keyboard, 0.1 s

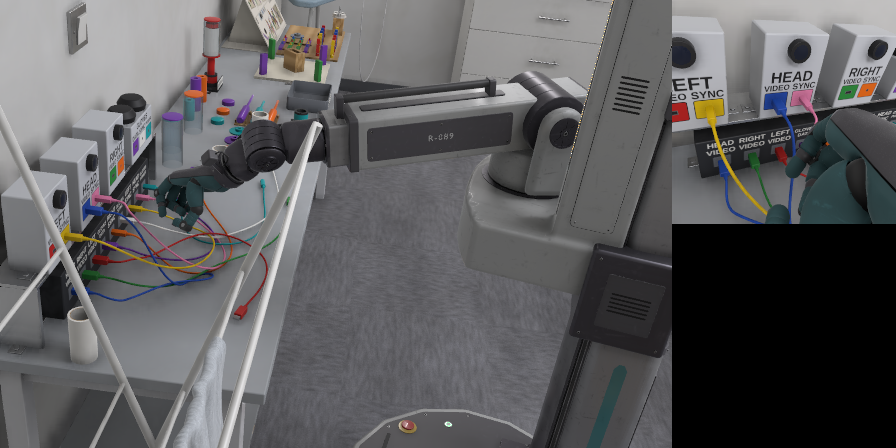R -228 686 1198, -36 87 -34, -71 -1 71, 10, tips 17 27 104, 18 69 106, 6 36 86, -9 31 78, -18 32 70. Base. Camera 874, 5 48 88, 99 -10 0

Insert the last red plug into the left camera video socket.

> f2 w1 q4
